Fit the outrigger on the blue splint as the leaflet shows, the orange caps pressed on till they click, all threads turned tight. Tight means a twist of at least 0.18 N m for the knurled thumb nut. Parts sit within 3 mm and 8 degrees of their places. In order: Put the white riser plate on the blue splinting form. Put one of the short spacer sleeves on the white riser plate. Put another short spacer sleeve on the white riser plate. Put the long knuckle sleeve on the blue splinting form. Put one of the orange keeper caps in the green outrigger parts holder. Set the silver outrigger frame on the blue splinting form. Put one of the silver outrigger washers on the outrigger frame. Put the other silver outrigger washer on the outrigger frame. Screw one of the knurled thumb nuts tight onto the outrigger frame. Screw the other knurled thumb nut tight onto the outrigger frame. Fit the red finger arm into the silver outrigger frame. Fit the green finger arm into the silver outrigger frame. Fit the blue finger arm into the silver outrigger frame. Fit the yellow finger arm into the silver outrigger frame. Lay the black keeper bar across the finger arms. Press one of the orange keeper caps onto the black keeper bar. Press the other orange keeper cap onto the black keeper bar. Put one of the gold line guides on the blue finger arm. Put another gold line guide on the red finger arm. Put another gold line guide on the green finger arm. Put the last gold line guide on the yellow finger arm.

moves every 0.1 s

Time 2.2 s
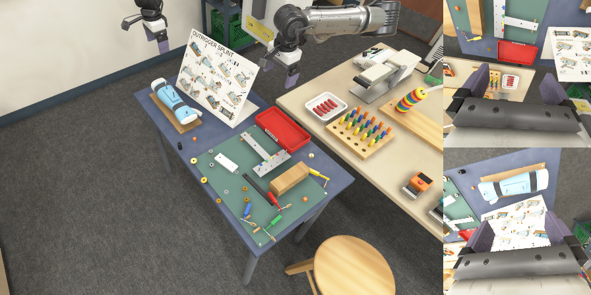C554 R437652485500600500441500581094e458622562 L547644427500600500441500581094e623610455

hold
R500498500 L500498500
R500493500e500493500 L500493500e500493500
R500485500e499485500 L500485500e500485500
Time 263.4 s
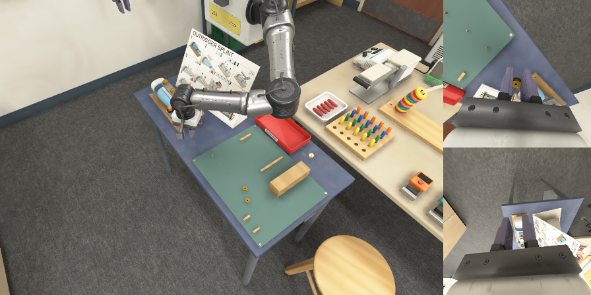C554 R387653554500600500575500566020e395609635 L467702417500600500404500527017e547646404

L481481542500486500500e473497501
L483482538501487500500
L487486529501490500500
L491491519500494500500
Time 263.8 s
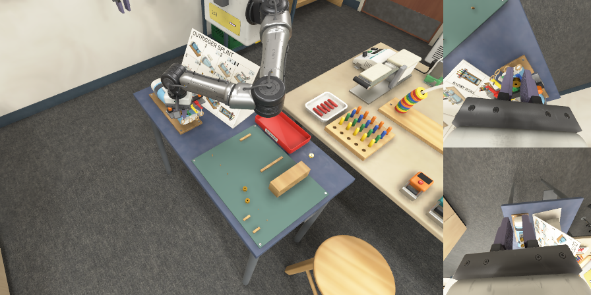C554 R387652554500600500575500566020e395609635 L459695433500600500400500509017e536646405

L495496510500497500500
hold
hold
hold
hold
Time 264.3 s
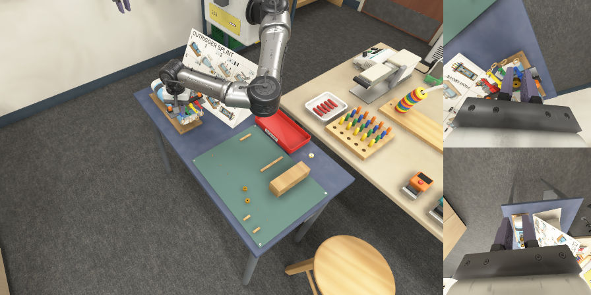C554 R387653554500600500575500566020e395609635 L458694436500600500400500506017e534646405

L501507500
L501513500
L501514500
L500511500
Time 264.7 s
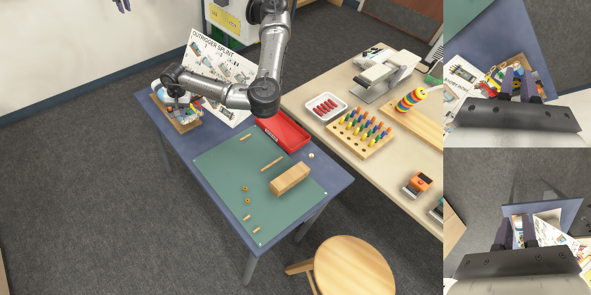C554 R387653554500600500575500566020e395609635 L458698436500600500400500506017e534648406

L500509500
L500508500
L500507500
L500506500
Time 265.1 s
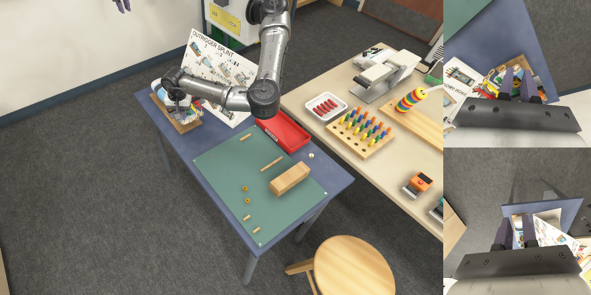C554 R387653554500600500575500566020e395609635 L458701436500600500400500506017e534650406

hold
L500501500
hold
hold
L500500500500500500510
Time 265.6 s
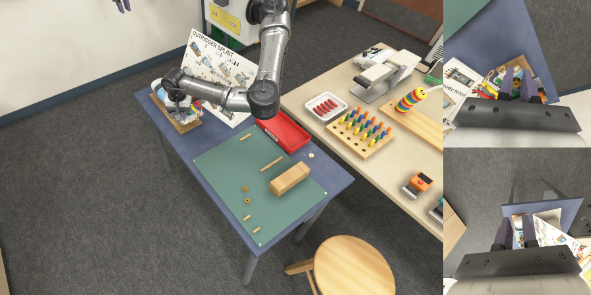C554 R387653554500600500575500566020e395609635 L458702436500600500400500506017e534650406

L500500500500500500506
hold
hold
hold
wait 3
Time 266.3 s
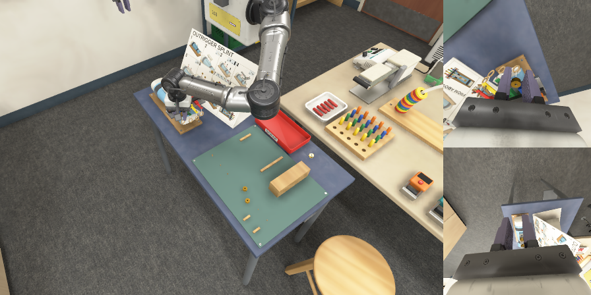C554 R387653554500600500575500566020e395609635 L458702436500600500400500506023e534650406

L501491499500500500507
L503483497500501500500
L509483490500506500500
L516488484500512500500
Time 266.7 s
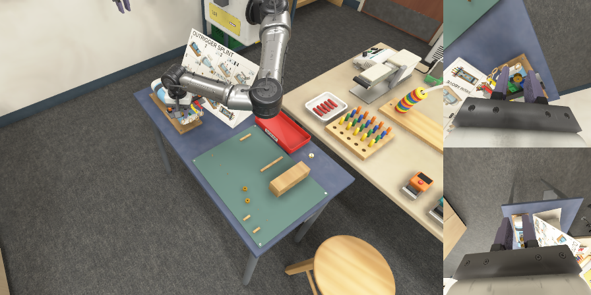C554 R387652554500600500575500566020e395609635 L460697434500600500400500510030e537647405

L523497477500515500500e529489495
L528507471500516500500
L532513467500515500500
L534516466500513500500
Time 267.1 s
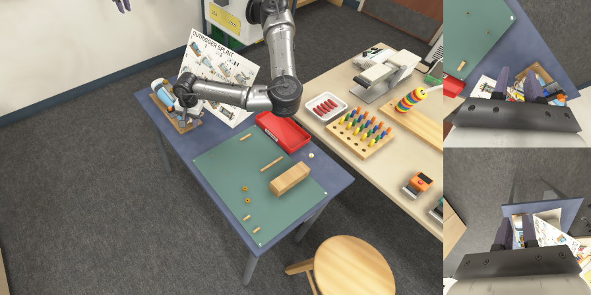C554 R387653554500600500575500566020e395609635 L472699422500600500405500532030e552644404

L533516467500512500500
L533517466500513500500
L533517466500514500500
L533517466500515500500
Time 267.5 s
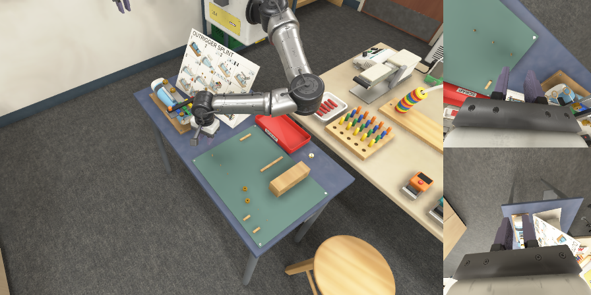C554 R387653554500600500575500566020e395609636 L487706407500600500414499550030e567644406

L533517466499515500500
L533517466499516500500e523494505
L533517467500516499500e520495505
L533517466500516500500e517497505
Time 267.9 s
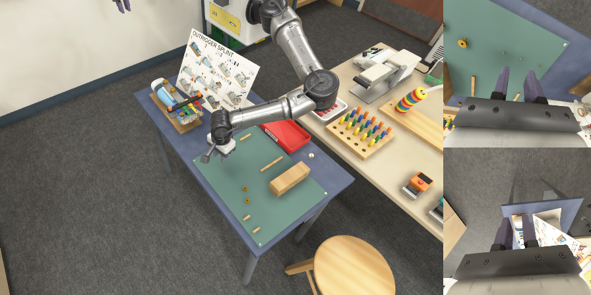C554 R387653554500600500575500566020e395609636 L502714393500600500428500569030e578642408

L533517466500516500500
L532517467500516500500
L531516468499515500500
L528515471499513500500
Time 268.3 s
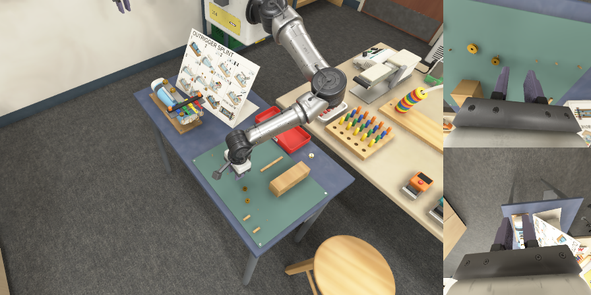C554 R387653554500600500575500566020e395609635 L516721378500600500446500584030e584642410

L522511478500510500500
L514507485500507500500
L507503492500504500500
L502501498
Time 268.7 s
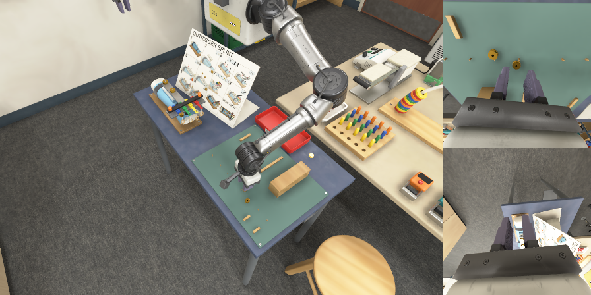C554 R387653554500600500575500566020e395609635 L523725371500600501456499590030e585642411

hold
hold
hold
L499508500
L499516499
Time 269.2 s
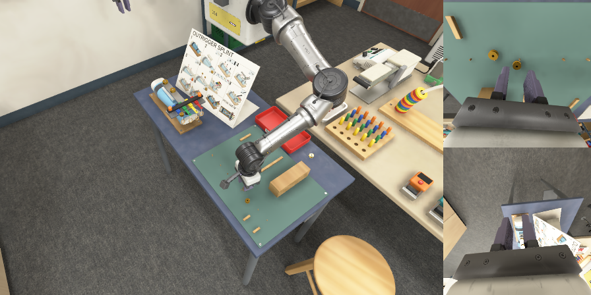C554 R387653554500600500575500566020e395609635 L523726371500600500456500590030e584643411

L499519500
L500518500
L500513500
L501509500
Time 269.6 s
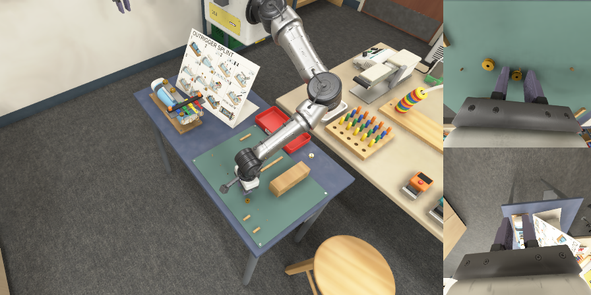C554 R387653554500600500575500566020e395609635 L523733371500600500456499590030e582646410

hold
L500501500
hold
hold
L499500500499500500470
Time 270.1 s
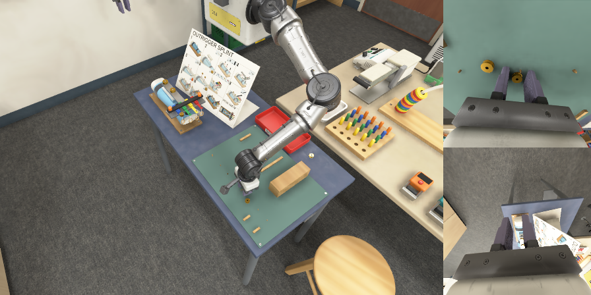C554 R387653554500600500575500566020e395609635 L523734371500600500456500590030e581646410

hold
L500500500500500500500
hold
hold
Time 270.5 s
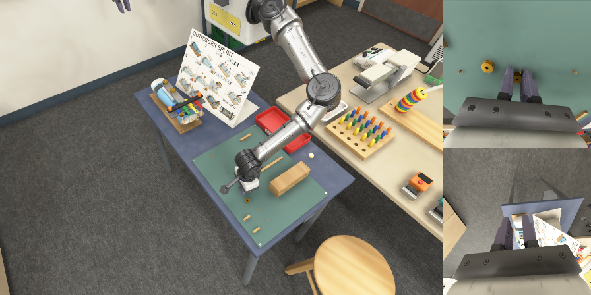C554 R387653554500600500575500566020e395609635 L523734371500600500456500590016e581646410

hold
hold
hold
L498491503
L496481508
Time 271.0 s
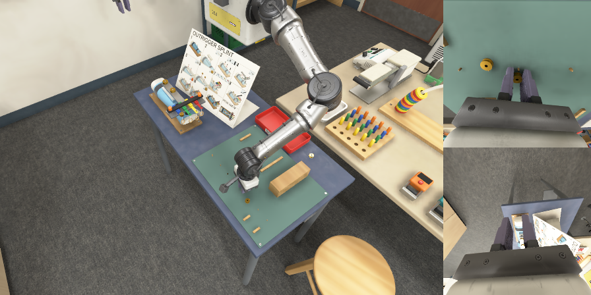C554 R387653554500600500575500566020e395609635 L522732372500600500456500590016e582646410

L489476520
L483475532e506488500
L478476540
L477478542
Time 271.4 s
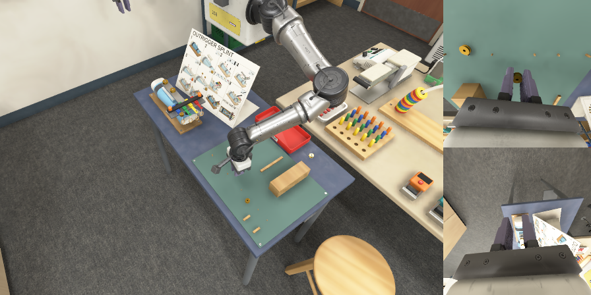C554 R387653554500600500575500566020e395609635 L514721386500600499456501590016e585641411

L476480544
L475480544
L475479543
L476479543
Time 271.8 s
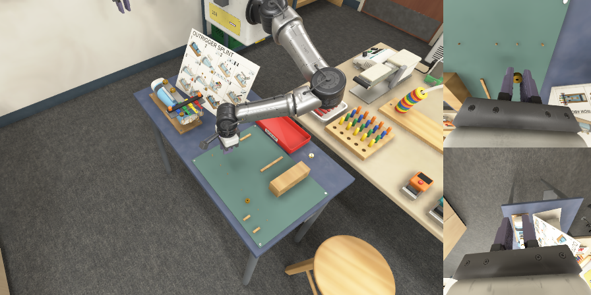C554 R387653554500600500575500566020e395609635 L503712405500600499456501590016e582641410

L476479543
L477479543e478499493
L476479543501499500500
L476479543
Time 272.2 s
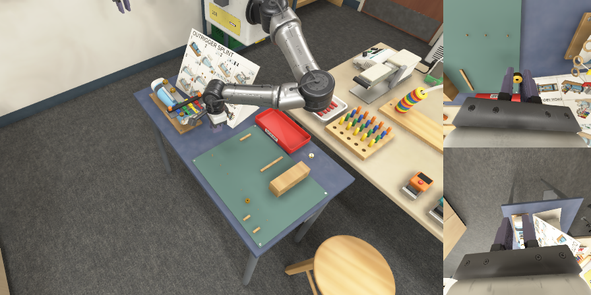C554 R387653554500600500575500566020e395609635 L493702424500600500455500590016e573641407

L476480543
L476482543
L476485543
L477488541
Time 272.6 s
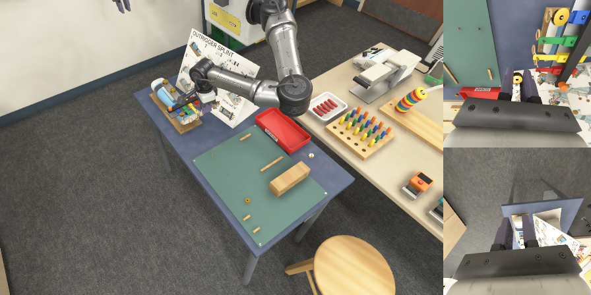C554 R387653554500600500575500566020e395609635 L482695443500600500455500590016e556644404

L482493532
L488497521500500500500
L495499510
L499500503e496497500
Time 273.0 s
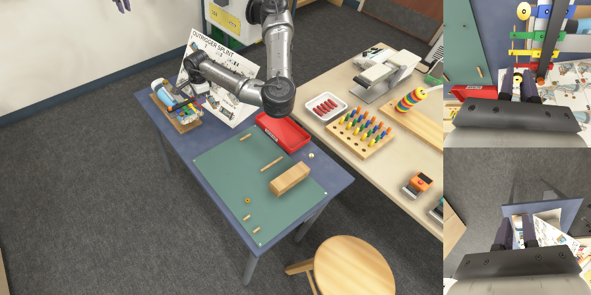C554 R387652554500600500575500566020e395609635 L478694451500600500455500589016e545646404

hold
hold
L500507500
L500514500
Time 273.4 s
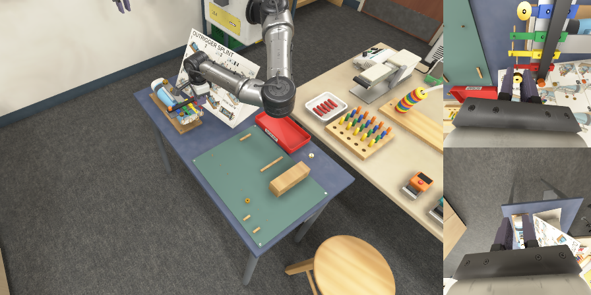C554 R387653554500600500575500566020e395609635 L478696450500600500455500590016e545645404

L500514500
L500510500
L500509500
L500508500
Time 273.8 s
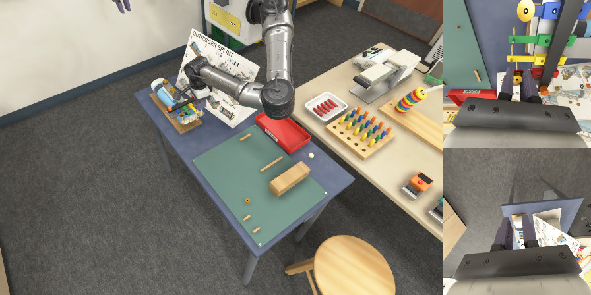C554 R387653554500600500575500566020e395609635 L478700450500600500455500589016e545648405

L500507500
L500506500
hold
hold
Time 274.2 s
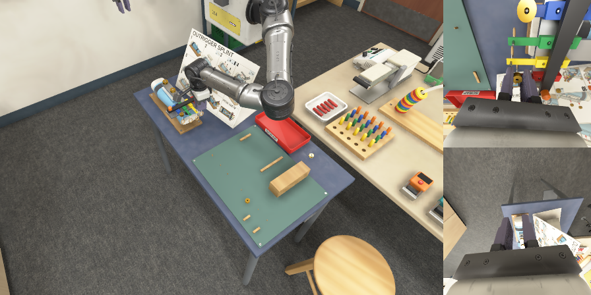C554 R387653554500600500575500566020e395609635 L478702450500600500455500590016e545649405

L500501500500500500510
L500501500500500500507
hold
hold
hold
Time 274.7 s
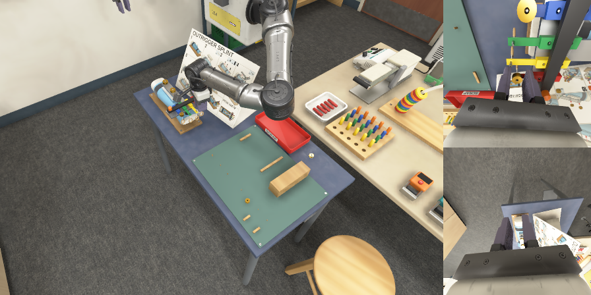C554 R387653554500600500575500566020e395609635 L478703451500600500455500590023e545649405

hold
hold
hold
L501490498500500500507
L503481494
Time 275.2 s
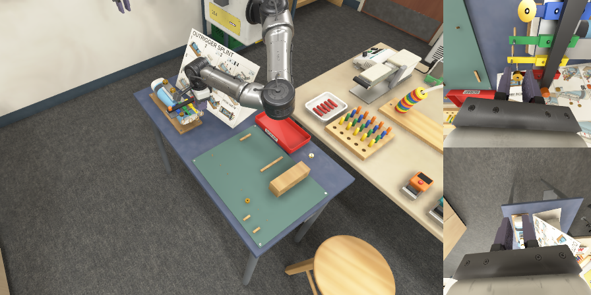C554 R387652554500600500575500566020e395609635 L478700450500600500455500590023e546649405

L510483479
L517492465
L522502457
L523510455
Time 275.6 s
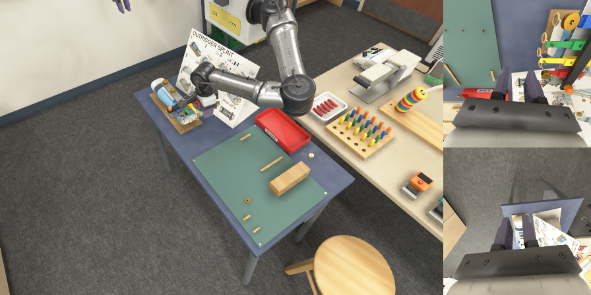C554 R387653554500600500575500566020e395609635 L486698435500600500455500590030e559644404

L523514454
L522515455
L522516455e528491505
L522516455
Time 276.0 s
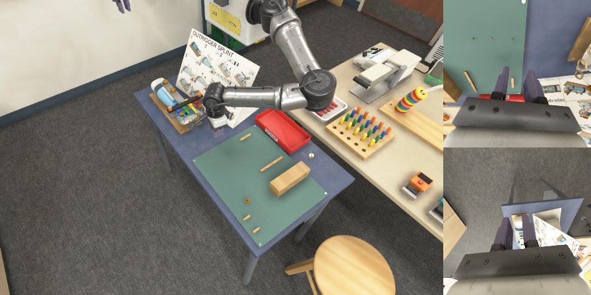C554 R387653554500600500575500566020e395609636 L496704415500600500456500590030e574641407

L523516454
L523516455
L522516455
L522516454
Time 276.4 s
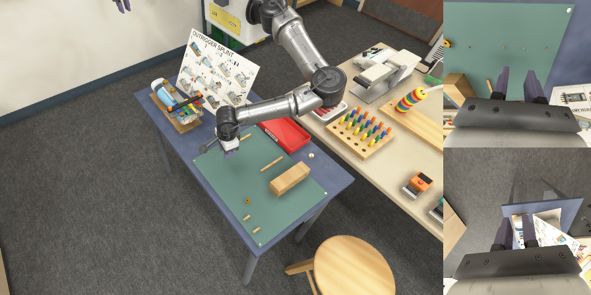C554 R387653554500600500575500566020e395609635 L506712395500600500455500590030e582640409

L522516455
L522515456499501500500
L522516455
L522516455
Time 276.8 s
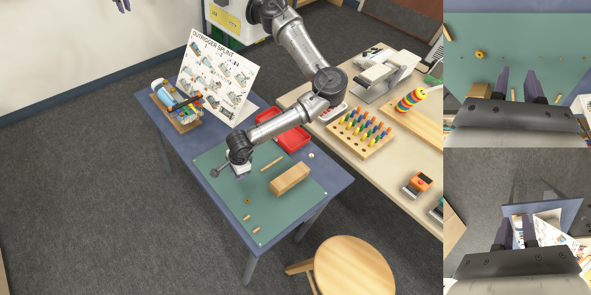C554 R387653554500600500575500566020e395609635 L516719375500600500456500590030e583641410

L521515457
L520514461e489504496
L514511470
L509507479
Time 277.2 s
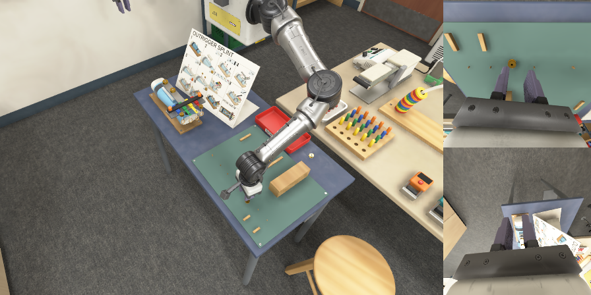C554 R387653554500600500575500566020e395609635 L524724360500600500456500590030e580643409

L505504490
hold
hold
hold
hold
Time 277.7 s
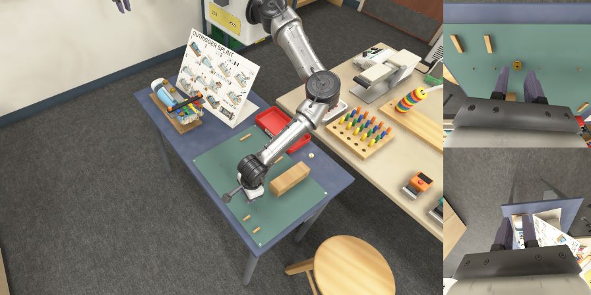C554 R387653554500600500575500566020e395609635 L525725358500600500456500590030e579644409

L500509500
L500517500
L499519501
L499517500
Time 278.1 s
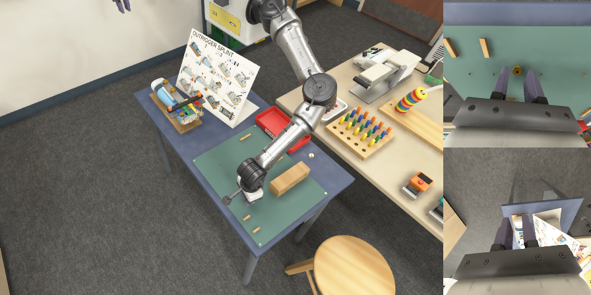C554 R387653554500600500575500566020e395609635 L525730358500600500456500590030e577646409

L500513500
L501509500
hold
hold
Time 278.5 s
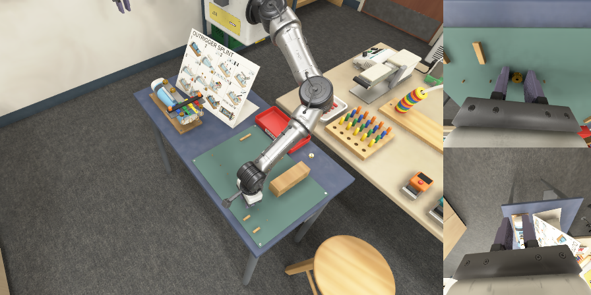C554 R387653554500600500575500566020e395609635 L525734358500600500456500590030e576648409

hold
hold
L500500500500500500470
hold
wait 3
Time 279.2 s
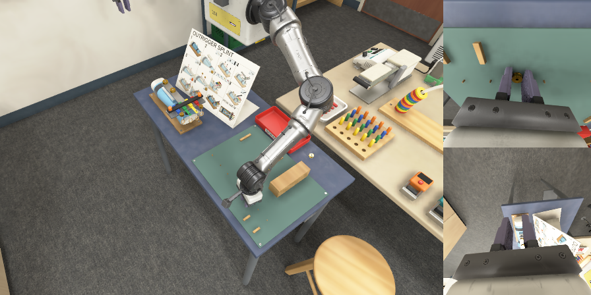C554 R387653554500600500575500566020e395609635 L525734358500600500456500590017e576648409

hold
hold
hold
L498491503
L495482507
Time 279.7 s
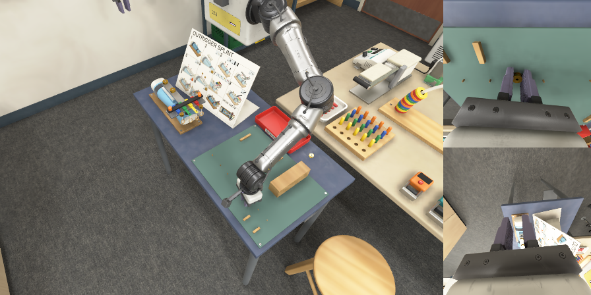C554 R387653554500600500575500566020e395609635 L524733359500600500456500590017e576647409

L487478518
L480478530
L474479537
L473481539
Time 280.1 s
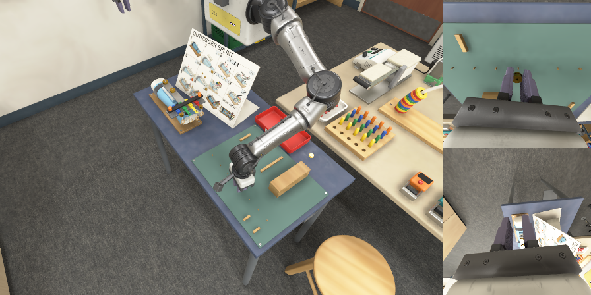C554 R387653554500600500575500566020e395609635 L516723370500600499456501590017e580643409

L472482540501500500500e497494498
L472482540e494495497
L471482541e492498497
L472483541e488499496
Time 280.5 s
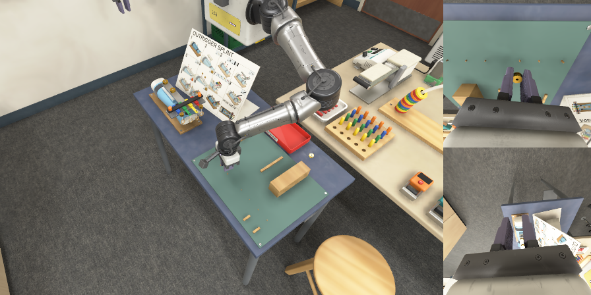C554 R387653554500600500575500566020e395609635 L504715388500600499456500590017e578642408

L472483540
L472482540
L472482540
L472483540
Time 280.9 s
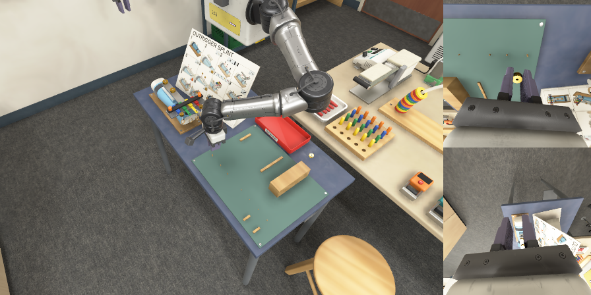C554 R387653554500600500575500566020e395609635 L491707405500600500456500590017e571642406

L472482540
L472482540500499500500
L472482540e466500496
L472483540e463499497
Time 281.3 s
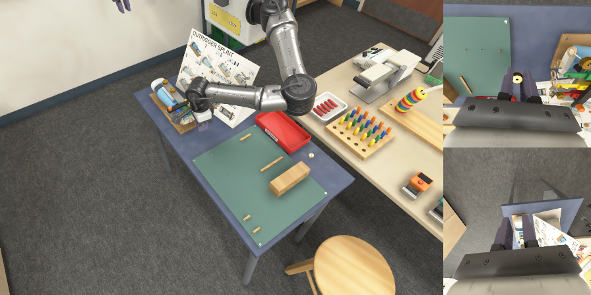C554 R387653554500600500575500566020e395609635 L479699423500600499455501589017e558643404

L473485539e462501499
L475488537501500500500e463503501
L480492529e469501502
L487496519
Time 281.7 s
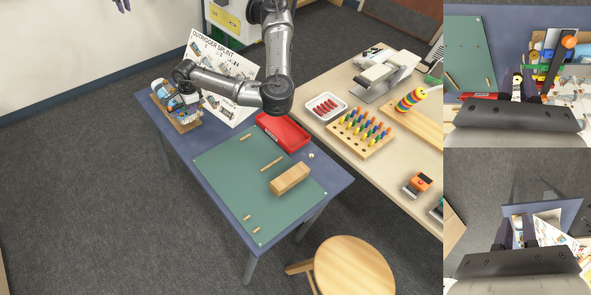C554 R387652554500600500575500566020e395609635 L468694438500600500455500589017e542643404

L494499509
hold
L500500500
hold
L500501500
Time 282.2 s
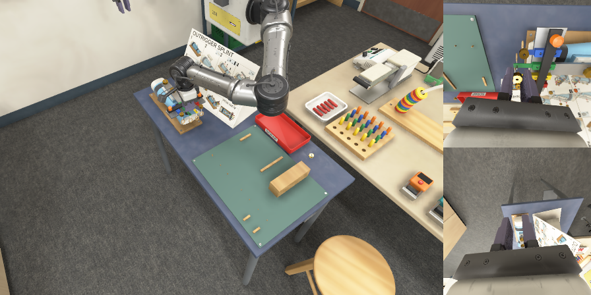C554 R387653554500600500575500566020e395609635 L466694441500600500455500589017e539644404

L500507500
L501513500
L501513500
L500510500
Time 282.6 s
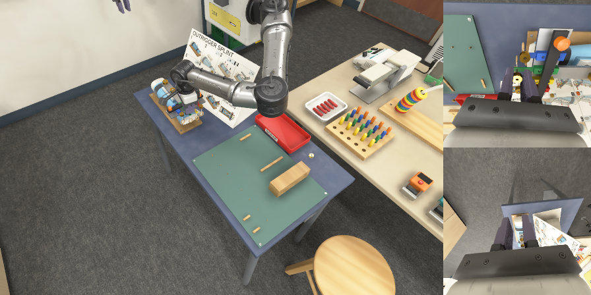C554 R387653554500600500575500566020e395609635 L466698441500600500455500589017e540646405

L500509499
L500509500
L500507500
L500506500
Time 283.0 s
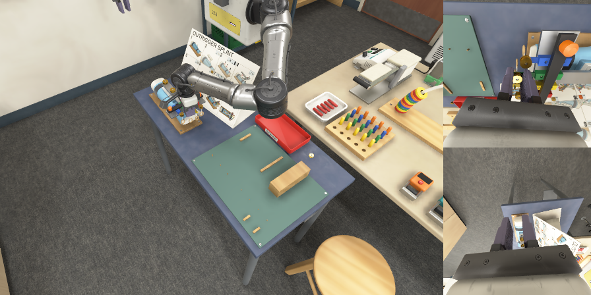C554 R387653554500600500575500566020e395609635 L466702441500600500455500589017e540647405

hold
hold
L500501500500500500510
L500501500500500500506
hold
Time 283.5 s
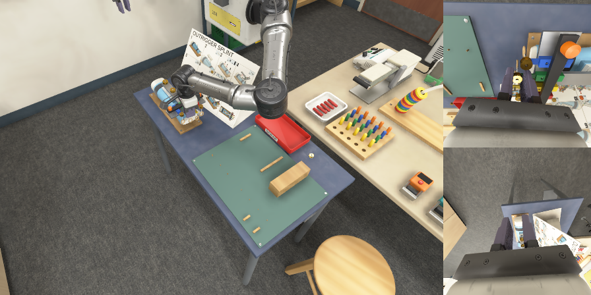C554 R387653554500600500575500566020e395609635 L466702441500600500455500590017e540648405

hold
hold
hold
hold
hold
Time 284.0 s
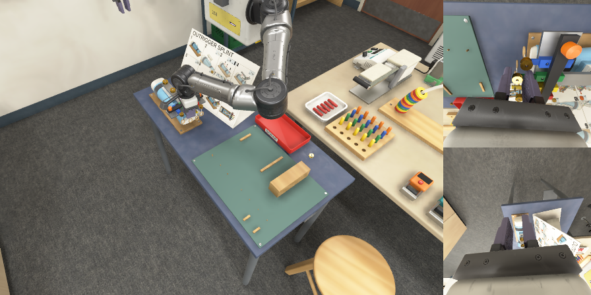C554 R387653554500600500575500566020e395609635 L466703441500600500455500590023e540648405

L502490500500500500507
L507482499
L521482494
L536488491
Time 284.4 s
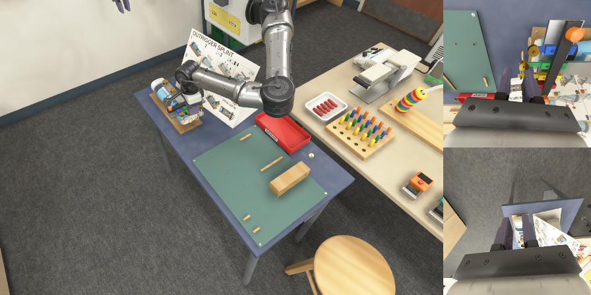C554 R387652554500600500575500566020e395609635 L473696439500600500455500590027e544645404

L546497490
L549505490
L549509489
L548510489
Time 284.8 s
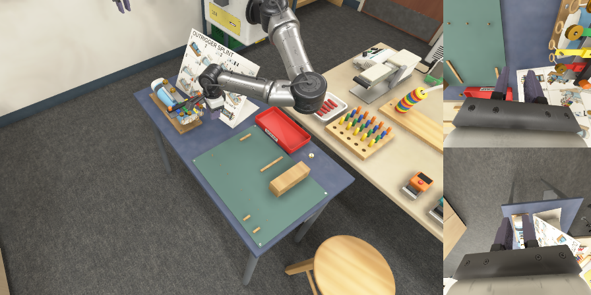C554 R387652554500600500575500566020e395609636 L494698435500600500455500589030e567642405

L548512489
L548512489
L548512489
L548512489
